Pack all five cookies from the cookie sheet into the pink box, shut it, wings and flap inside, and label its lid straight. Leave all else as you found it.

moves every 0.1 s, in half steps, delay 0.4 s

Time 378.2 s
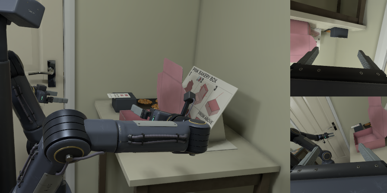C517 R506588486454507588585532542110e462576405 L408622614577524559440500580110e386567517

hold
R498496501 L498496501
R498490501e500490500 L498490501e500490500
R498478501e500478500 L500480500e500478500
R499468498e500468500 L499470498e498466501
R499460498e500460500 L497460499e500460500
R499452498e500456500 L497450499e501456497
R498444501e498454501 L498442501e504456494
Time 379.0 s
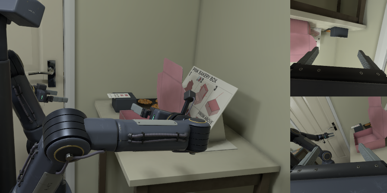C517 R506587486453507588585532542110e462575405 L408621614577524559440500580110e386567517

R498448501e498456501 L500448500e503456497
R498454501e500456500 L500456500e500456500
R500454500e500456500 L500454500e500456500
R500456500e500456500 L498456501e498456501
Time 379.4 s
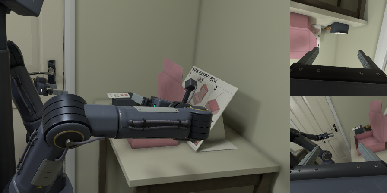C517 R506578486453507588585532542110e462567405 L408612614577525559440500580110e386559517

R498454501e500456500 L498456501e500456500
R498458501e500456500 L498460501e499456503
R497456499e500458500 L500456500e500458500
R499458498e500458500 L500458500e500458500
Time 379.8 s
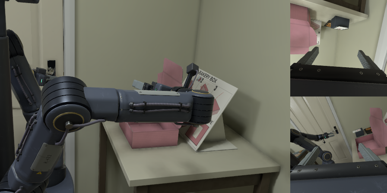C517 R506568486454508588585532542110e462558405 L408602614577525559440500580110e386550516

R500454500e500456500 L499454498e499456498
R498456501e500456500 L497456499e500456500
R498456501e500456500 L498456501e500456500
R497458499e500458500 L498458501e499458503
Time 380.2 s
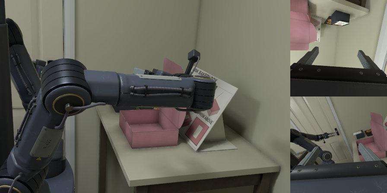C517 R506559486453507588585532542110e462549405 L408593614577524559440500580110e386541516

R498456501e500458500 L500458500e500456500
R498458501e500458500 L500458500e500458500
R500458500e500458500 L498458501e500458500
R499456498e500458500 L497456499e500458500
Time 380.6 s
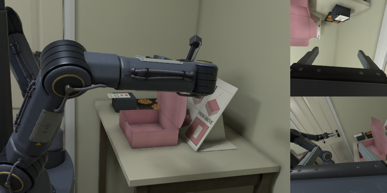C517 R506550486454508588585532542110e461540405 L408584614577525559439500580110e386532516

R497456499e500456500 L497456499e500456500
R498458501e500456500 L500458500e498458501
R498458501e500456500 L500458500e498456501
R500462500e502458499 L498462501e497456503
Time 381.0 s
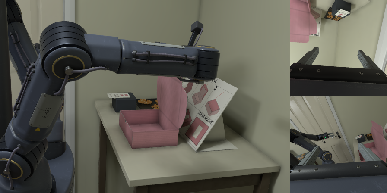C517 R506541486454507588585532542110e462531405 L408575614577525559439500580110e386523516

R499470498e502462499 L497472499e496460506
R498482501e502474499 L500482500e498474505
hold
hold
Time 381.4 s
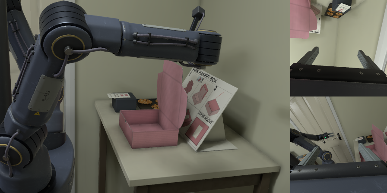C517 R506533486453507588585532542110e461522405 L408566614577524559440500580110e386514516

hold
L497498499
hold
B500501500
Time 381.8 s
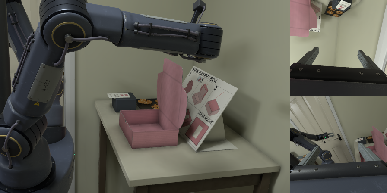C517 R506530486453507588585532542110e462517405 L408563614577524559440500580110e386508517

B502508498
B505521496
R500498504 B508536493
B511547491
B514556488
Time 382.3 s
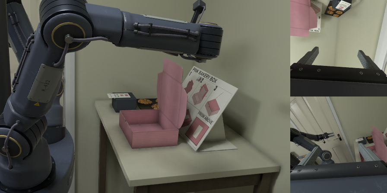C517 R506530486453507588585532542110e462517405 L408563614577524559440500580110e386508517

B515561487
B515561487
B513556489
B512551490
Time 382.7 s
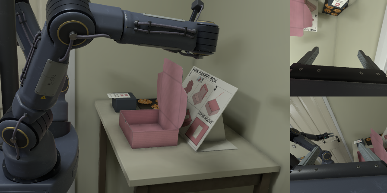C517 R508529500455507589586532540110e461517417 L412563629578524557441500581110e387508531

B509540492
B507528494
B503513497
hold
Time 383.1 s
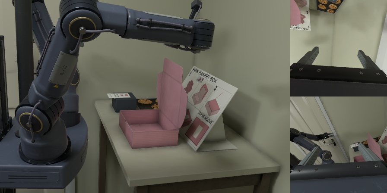C517 R511530522459508591587533537110e462517441 L420564655580525554444500583110e392508556

hold
hold
hold
hold
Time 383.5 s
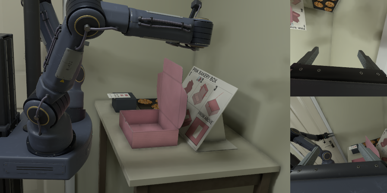C517 R513530530460508591587533536110e462517452 L423564664581525553445500584110e394508569

hold
hold
E493505
E470521
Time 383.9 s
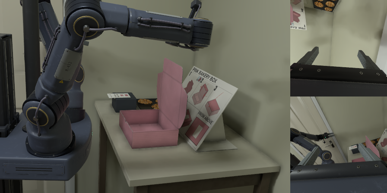C517 R513530530460508591588532536110e462517452 L423563664581524553445500584110e394508569

E437544
E406566
E388578
E388578
E410562
E445538
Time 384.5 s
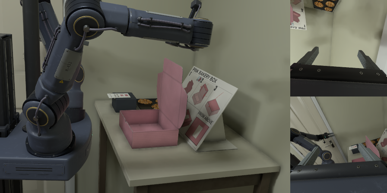C517 R513530530460507591588532536110e462517452 L423563664581524553445500584110e394508569

hold
hold
hold
hold
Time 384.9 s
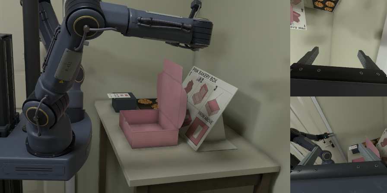C517 R513530530460507591588532536110e462517452 L423563664581524553445500584110e394508569

hold
hold
L514506499506508510487
L529512497512518520500
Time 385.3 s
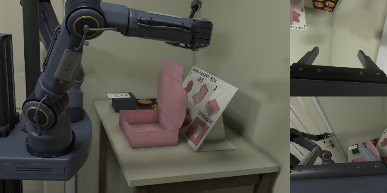C517 R513530530460507591588532536110e462517452 L423563664581524553445500584110e394508569

L546518495516528529500
L553522494520532535500
L557526494522536539500
L557526494522536539500
L556526496522536539500
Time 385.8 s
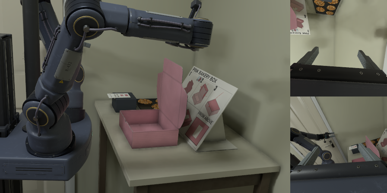C517 R513530530460507591588532536110e462517452 L427565663583529548453491588103e394508570

L555524495523536537500
L552524496522536536500
L554526497522536539500
L551526497522534539500
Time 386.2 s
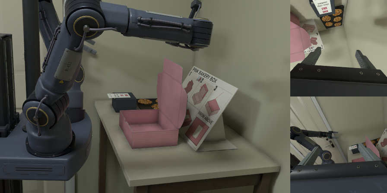C517 R513530530460507591588532536110e462517452 L440570662582547532482467593097e395507574

L551528497522536539500
L548528498522536539500
L547530500523536537500
L549532501523536537500
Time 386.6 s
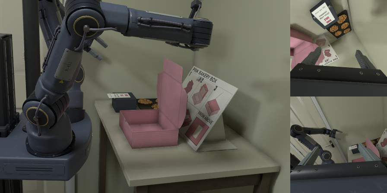C517 R513530530460507591588532536110e462517452 L451576662573565521517453586097e397506579

L555536502524536535500
L568544504524538531500
L581554504526542527500
L589562506526544527500
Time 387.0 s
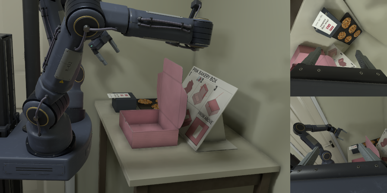C517 R513530530460507591588532536110e462517452 L462582662558580515552450569097e401505585

L586566509525542525500
L587570510525544525500
L585568511527544526500
L585570511527544526500
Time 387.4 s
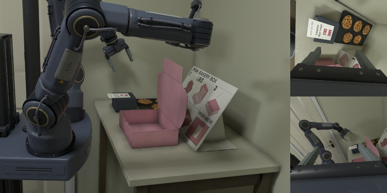C517 R513530530460507591588532536110e462517452 L477592663542589516579455541097e408504597

L584570512528542524500
L584570512527544526500
L584568512527544526500
L586568513527544526500
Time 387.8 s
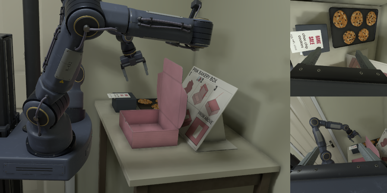C517 R513530530460508591588532536110e462517452 L496607665530593521595468506097e421508616

L578562511526540523500
L550540508517526516500
L516514504508510506500
hold
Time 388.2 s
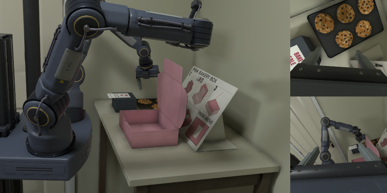C517 R513530530460508591588532536110e462517452 L514622668521593530595488471097e439518631

hold
hold
hold
hold
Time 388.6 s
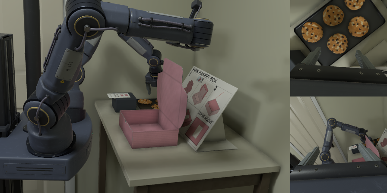C517 R513530530460508591588532536110e462517452 L523629670518591536590500456097e453526634

L496498500
hold
hold
hold
L503514508
